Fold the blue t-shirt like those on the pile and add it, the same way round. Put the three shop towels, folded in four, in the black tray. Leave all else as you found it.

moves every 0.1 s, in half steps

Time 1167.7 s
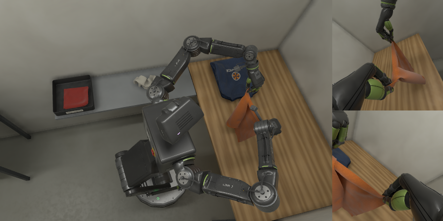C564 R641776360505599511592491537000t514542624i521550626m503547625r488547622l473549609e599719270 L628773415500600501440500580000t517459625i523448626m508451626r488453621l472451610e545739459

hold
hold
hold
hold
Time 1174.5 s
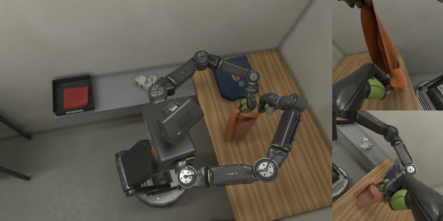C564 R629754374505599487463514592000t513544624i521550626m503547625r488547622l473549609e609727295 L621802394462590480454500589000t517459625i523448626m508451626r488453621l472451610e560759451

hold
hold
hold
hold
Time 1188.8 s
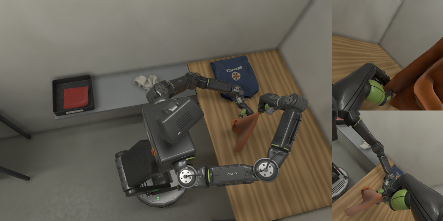C564 R629754374505599487463514592000t513544624i521550626m503547625r488547622l473549609e609727295 L637828385474534409404500527008t515467624i521444626m504445626r487444622l472443610e552801446

Lt500496500i500506499m500505499r500505500
Lt500496500
Lt499496500i500505499m500505500r500505500l500505499
Lt500495500r500505500
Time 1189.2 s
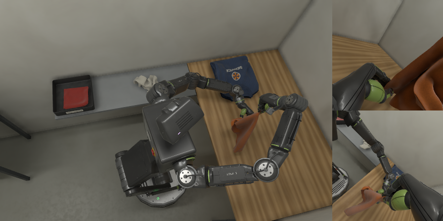C564 R629754374505599487463514592000t513544624i521550626m503547625r488547622l473549609e609727295 L637828385474534409404500527000t515463625i521449626m504450625r487450622l472448609e552801446

Lt500494500
Lt500496499i500502499m500502499l500501500
Lt501483494i499510496m500506497
Lt503470487i498517493m501510495
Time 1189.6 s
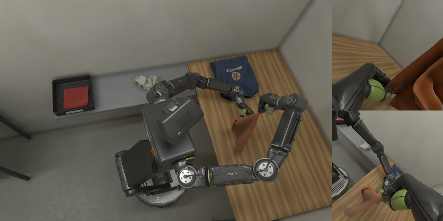C564 R629754374505599487463514592000t513544624i521550626m503547625r488547622l473549609e609727295 L637828385474534409404500527000t516462625i522450625m504452626r487453622l472451609e552801446

Lt504462481i497521490m501512494
Lt504464481
Lm500511493
hold
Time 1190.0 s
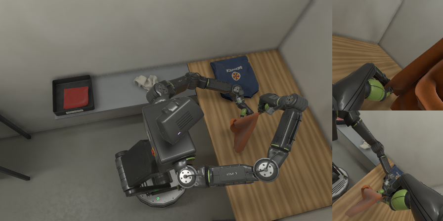C564 R629754374505599487463514592000t513544624i521550626m503547625r488547622l473549609e609727295 L637828385474534409404500527000t516460625i521451625m506452626r487453622l472451609e552801446

hold
hold
hold
hold
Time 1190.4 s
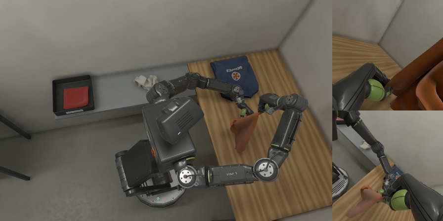C564 R629754374505599487463514592000t513544624i521550626m503547625r488547622l473549609e609727295 L637828385474534409404500527000t516459624i521451625m504453625r487453622l472451609e552801446

hold
hold
hold
hold
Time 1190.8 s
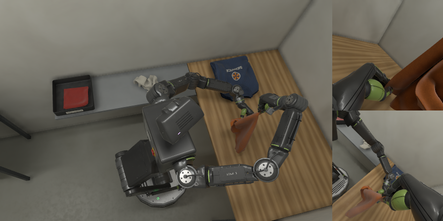C564 R629754374505599487463514592000t513544624i521550626m503547625r488547622l473549609e609727295 L637828385474534409404500527000t516459624i521451625m504453625r487453622l472451609e552801446

hold
hold
hold
hold
